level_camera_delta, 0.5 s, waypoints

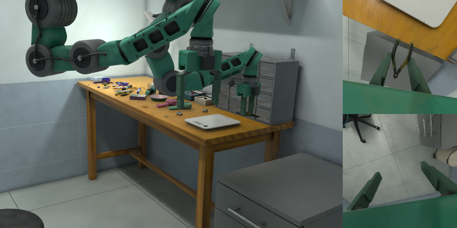R 82 241 1038, 0 100 0, 86 0 51, 104. L 337 427 1608, 0 100 0, 73 0 68, 41. Base. Camera 1254, 1 26 97, 100 -3 0

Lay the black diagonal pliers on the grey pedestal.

R500500500 L580621390500539500484 B500500500
